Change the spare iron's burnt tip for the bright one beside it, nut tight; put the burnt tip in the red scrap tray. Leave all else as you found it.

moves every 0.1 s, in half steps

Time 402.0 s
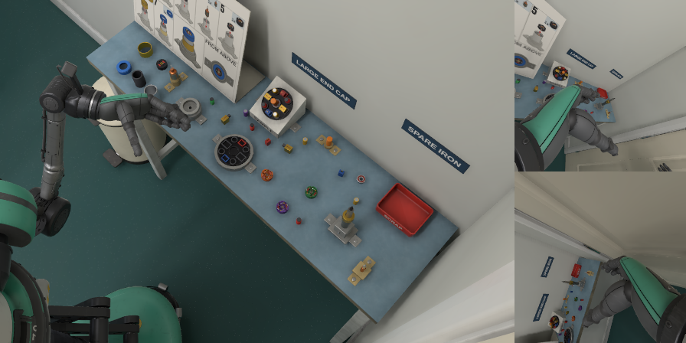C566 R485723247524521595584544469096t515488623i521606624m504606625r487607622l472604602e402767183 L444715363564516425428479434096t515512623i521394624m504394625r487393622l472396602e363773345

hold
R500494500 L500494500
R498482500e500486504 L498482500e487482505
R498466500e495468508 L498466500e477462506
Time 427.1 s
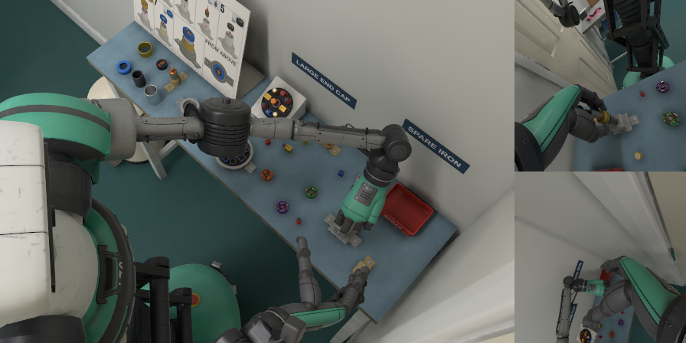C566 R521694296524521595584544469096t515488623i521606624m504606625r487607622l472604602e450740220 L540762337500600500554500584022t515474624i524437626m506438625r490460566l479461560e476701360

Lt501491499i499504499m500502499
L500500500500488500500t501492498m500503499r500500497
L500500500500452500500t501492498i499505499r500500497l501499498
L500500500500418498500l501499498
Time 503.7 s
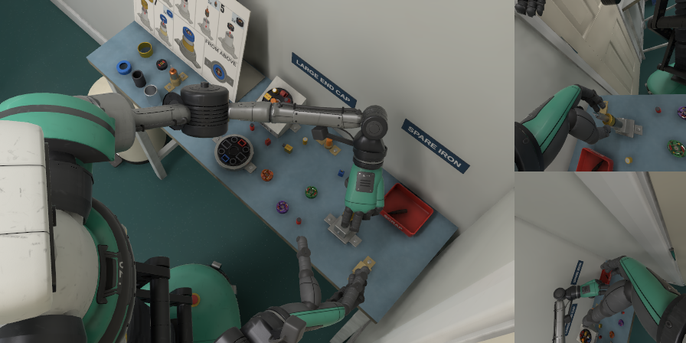C566 R521694296524521595584544469096t515488623i521606624m504606625r487607622l472604602e450740220 L540755337500600495513505599034t515478624i524428625m507428625r490460564l478460557e465710374

L498510498502482500500
L498518498504470500500
L498522500504466498500
L500522500506466499500l501500501
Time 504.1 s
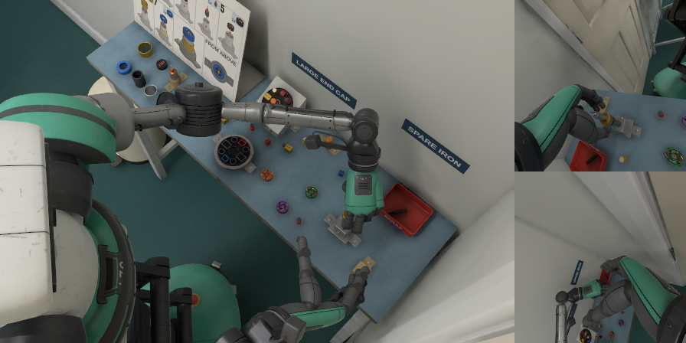C566 R521694296524521595584544469096t515488623i521606624m504606625r487607622l472604602e450740220 L539759337500600498496502600035t515478624i524428625m507428625r490460566l478460559e461713377

L498520500504468500500
L500514500504456500500
L500508500502430500500
L500502500500408500500
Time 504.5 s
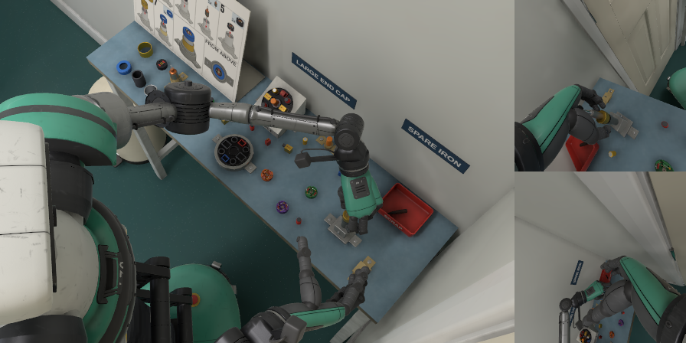C566 R521694296524521595584544469096t515488623i521606624m504606625r487607622l472604602e450740220 L539762337500600501470499596035t515478624i524428625m507428625r490460566l479460559e453718381

L498500498498400498500
L498498498498398498500
L500498498498398500500
L502498498498396500500
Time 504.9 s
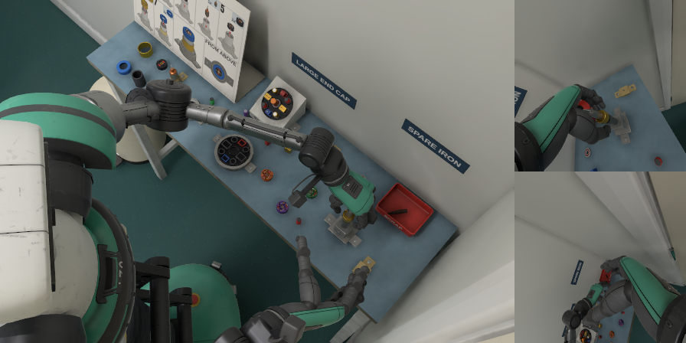C566 R521693296524521595584544469096t515488623i521606624m504606625r487607622l472604602e450740220 L539762337500600500416500554035t515478624i524428625m507428625r490460566l479460559e443723385

L502500496500396500500
L500500498500396500500
L500500500500396500500
L500500500500394500500
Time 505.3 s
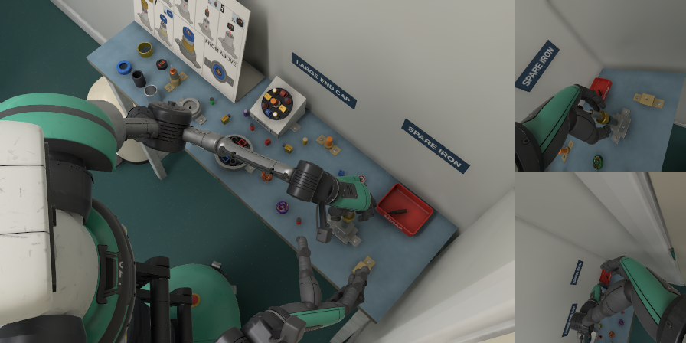C566 R521694296524521595584544469096t515488623i521606624m504606625r487607622l472604602e450740220 L540762337501600499403501477035t515478624i524428625m507428625r490460566l479460559e443730375

L500502498502394502500
L500502498502396502500
L500500498502396502500
L498500498502414502500
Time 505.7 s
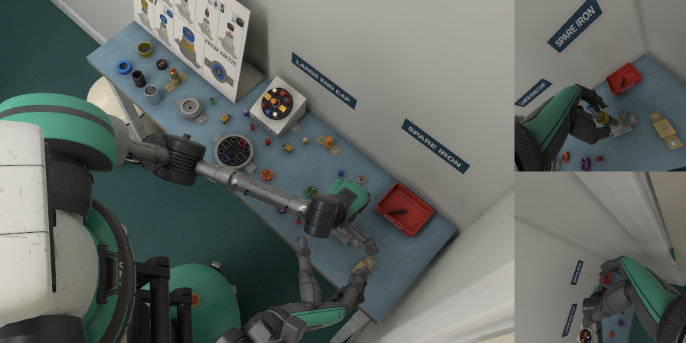C566 R521694296524521595584544469096t515488623i521606624m504606625r487607622l472604602e450740221 L540762337502600499436501424035t515478624i524428625m507428625r490460566l479460559e451732356

L498500498502452504500
hold
hold
hold
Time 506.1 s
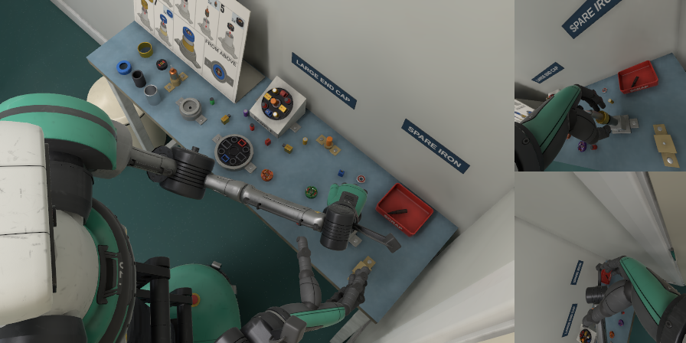C566 R521694296524521595584544469096t515488623i521606624m504606625r487607622l472604602e450740221 L540762337500600500462500408035t515478624i524428625m507428625r490460566l479460559e454731350

hold
L498500498500500500500t500498500i500502500m500502500
Lt500495500i500505500m500505500
hold
